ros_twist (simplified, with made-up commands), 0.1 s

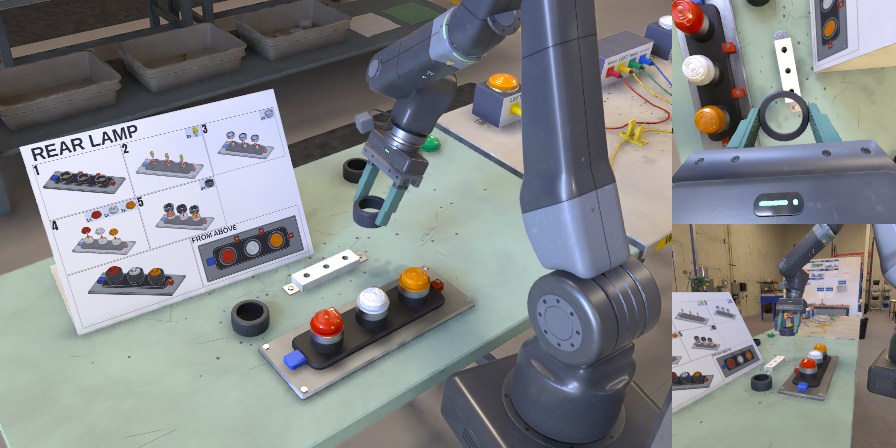R 476 105 982, -5 40 -91, 99 14 1, 59. Base. Camera -429 561 1700, 74 -32 -60, -38 -92 2

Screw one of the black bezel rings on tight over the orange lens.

twist: {linear: {x: -0.233, y: -0.045, z: 0.001}, angular: {x: 0.00, y: 0.00, z: 0.00}}
gripper: {position: 0.054}
cmd_vel: {linear: {x: 0.000, y: 0.000}, angular: {z: 0.00}}
